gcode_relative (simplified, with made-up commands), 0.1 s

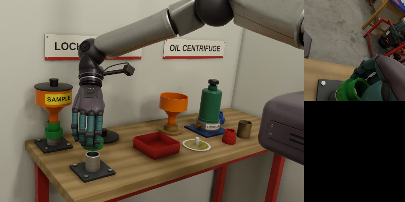R 546 244 92, 0 0 -100, -88 47 0, 45, tips 15 18 124, 21 77 125, 4 78 125, -12 71 122, -28 73 109. Base. Camera -126 599 408, 76 -60 -26, -60 -80 9

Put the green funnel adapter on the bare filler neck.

G91 G1 X-0.1 Y0.1 Z-5.0 A0.0 B0.0 C0.0 S30.4
